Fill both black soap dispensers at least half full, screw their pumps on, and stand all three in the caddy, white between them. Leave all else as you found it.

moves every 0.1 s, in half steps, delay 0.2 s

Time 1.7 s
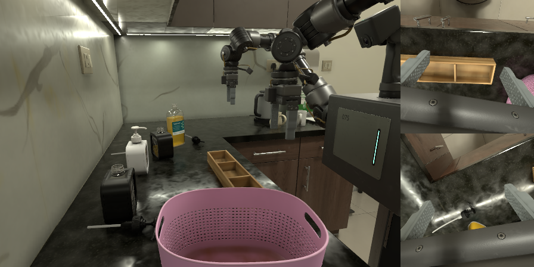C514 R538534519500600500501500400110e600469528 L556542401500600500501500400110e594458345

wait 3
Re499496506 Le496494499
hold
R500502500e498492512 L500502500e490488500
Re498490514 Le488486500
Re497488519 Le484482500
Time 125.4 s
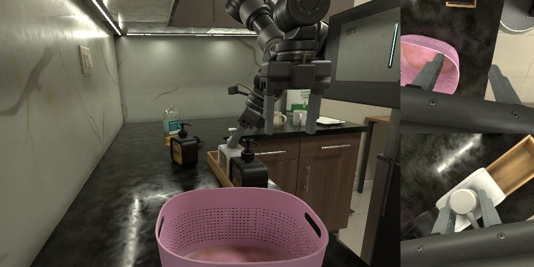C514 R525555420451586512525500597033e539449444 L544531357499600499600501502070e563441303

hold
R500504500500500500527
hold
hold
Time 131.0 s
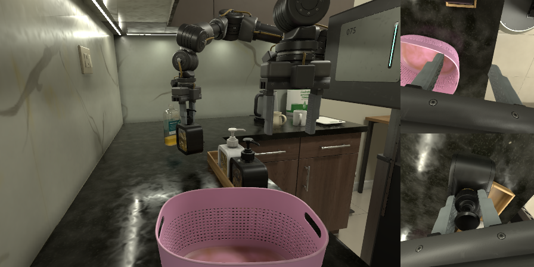C514 R492544457501600500565500576033e533453497 L544531357499600499600501502070e563441303

R586490474500522500500
R582504479500520500500
R573514483500518500500
R561516491502514502500
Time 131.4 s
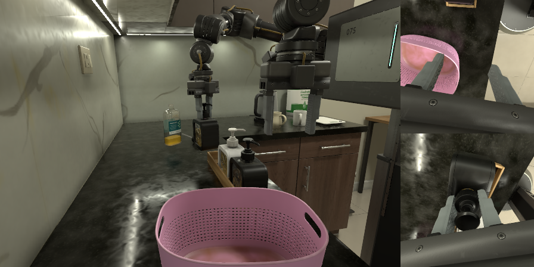C514 R507539452501600499576500564033e535450503 L544531357499600499600501502070e563441303

R540516496502508502500
R518516498
R506510499
hold
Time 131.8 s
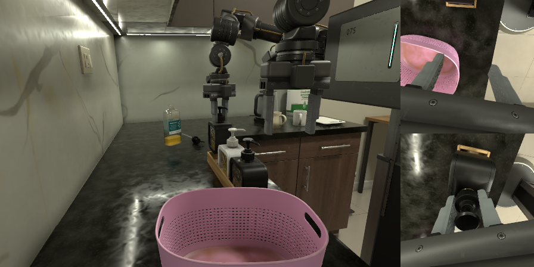C514 R519543450500600500582500557033e535452504 L544531357499600499600501502070e563441303

hold
hold
hold
hold
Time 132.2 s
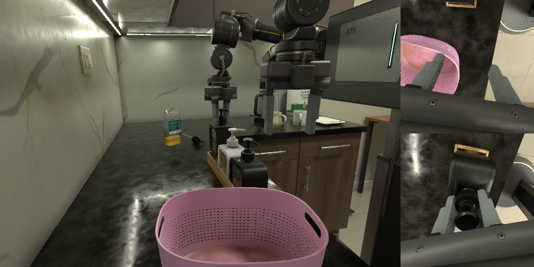C514 R520544450500600500582500557033e535453504 L544531357499600499600501502070e563441303

hold
R502496500
hold
hold
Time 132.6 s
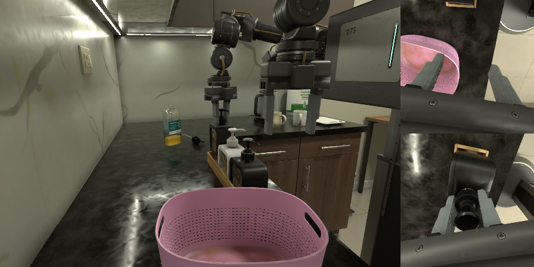C514 R520544449500600500582500557033e535453504 L544531357499600499600501502070e563441303

hold
hold
hold
hold
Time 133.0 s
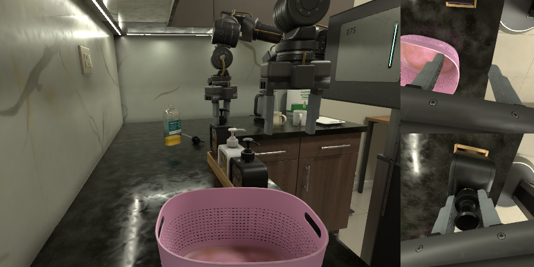C514 R520544449500600500582500557033e535453504 L544531357499600499600501502070e563441303

hold
hold
hold
R500500500
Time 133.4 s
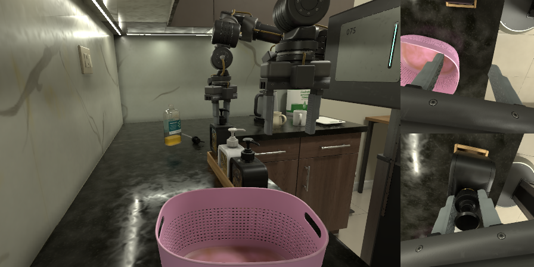C514 R520544449500600500582500557033e535453504 L544531357499600499600501502070e563441303

R500506500
R500516500e497504492
R500526500502500502500
R500534500
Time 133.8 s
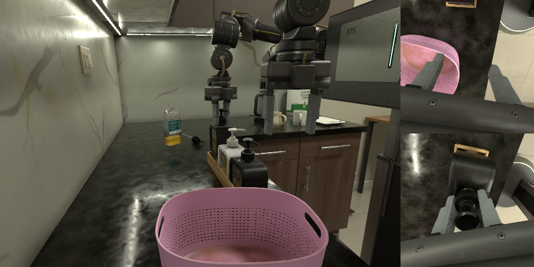C514 R520545450500600500582500557033e535453504 L544531357499600499600501502070e563441303

R500536500
R502534500
R500526500
R502516500
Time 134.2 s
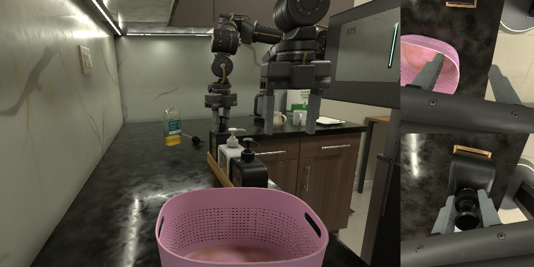C514 R520552449499600501582500557033e533457503 L544531357499600499600501502070e563441303

R500506500
R502500500
hold
hold
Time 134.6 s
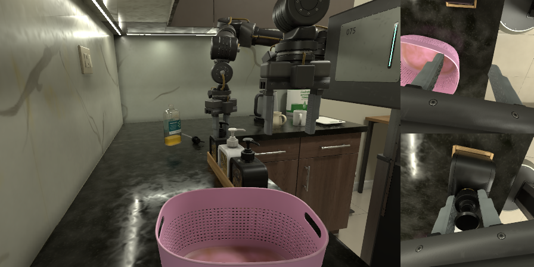C514 R520556449499600501582500557033e533460502 L544531357499600499600501502070e563441303

hold
R500498500
hold
hold
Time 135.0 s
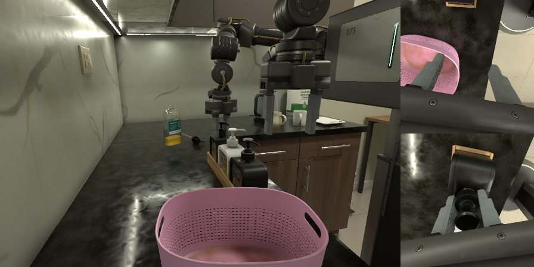C514 R520556449499600501582500557033e533460502 L544531357499600499600501502070e563441303

R502500500500498500537
hold
hold
hold
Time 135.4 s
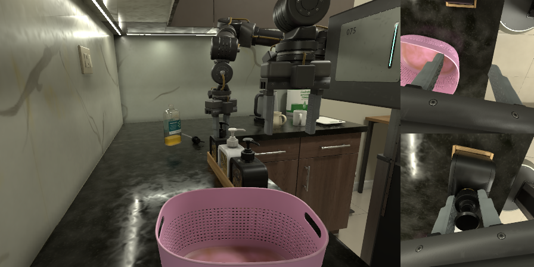C514 R520556449499600500582500557033e533460502 L544531357499600499600501502070e563441303

R500500500
hold
R500496500
R500484500
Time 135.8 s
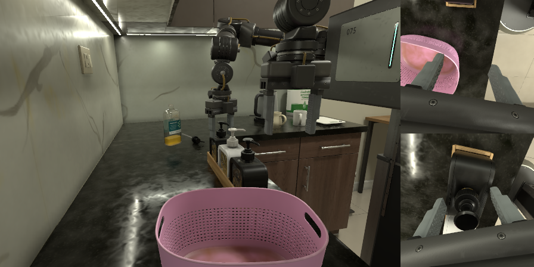C514 R520556449499600500582500557070e533460502 L544531357499600499600501502070e563441303

R500468502
R501448508
R501436516
R501434532
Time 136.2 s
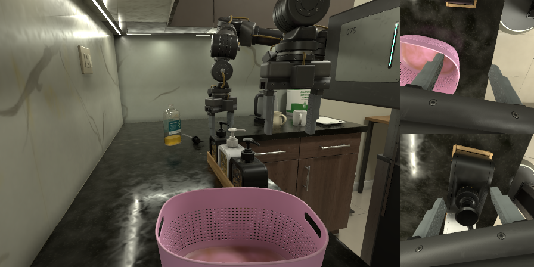C514 R520553450499600500582500557070e533458503 L544531357499600499600501502070e563441303

R500442548e530458547
R500448564e535462557
R500454572e541456559
R499462576e545460558
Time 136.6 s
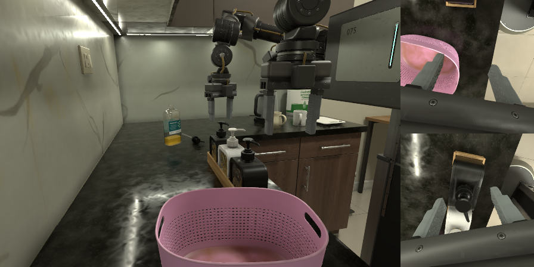C514 R520541455499600500582501557070e538450509 L544531357499600499600501502070e563441303

R500468572e543470554
R499476558
R499484536
R500494518
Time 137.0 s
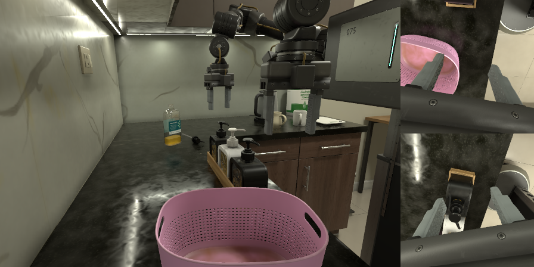C514 R520533470499600500582501557070e546443521 L544531357499600499600501502070e563441303

hold
hold
hold
hold
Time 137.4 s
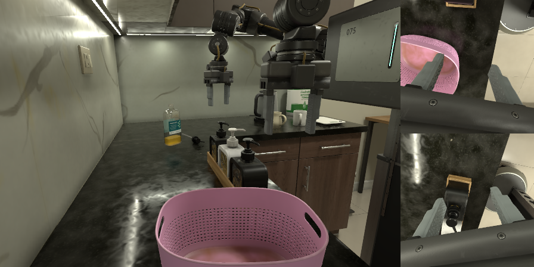C514 R520531475499600500582500557070e549442525 L544531357499600499600501502070e563441303

hold
hold
hold
hold
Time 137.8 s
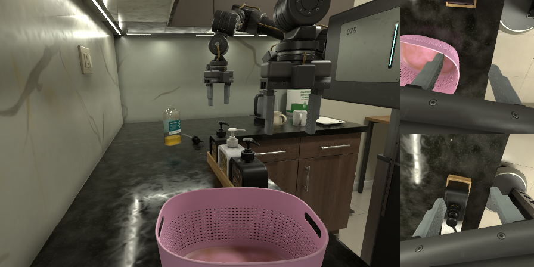C514 R520531475499600500582500557070e549442525 L544531357499600499600501502070e563441303

hold
hold
hold
hold
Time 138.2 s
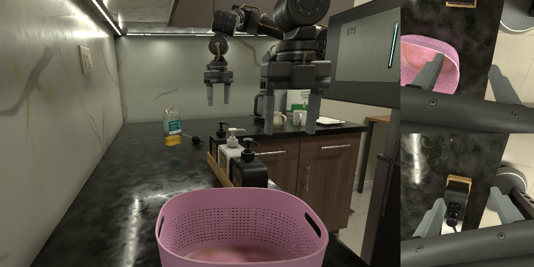C514 R520531474499600500582500557070e549442525 L544531357499600499600501502070e563441303

hold
hold
hold
hold
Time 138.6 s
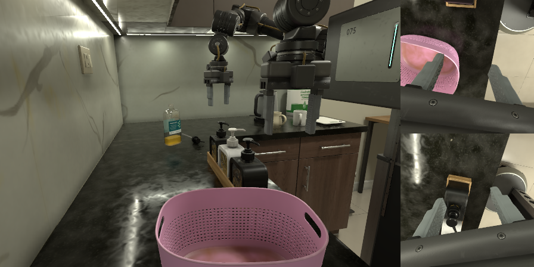C514 R520531474499600500582500557070e549442525 L544531357499600499600501502070e563441303

hold
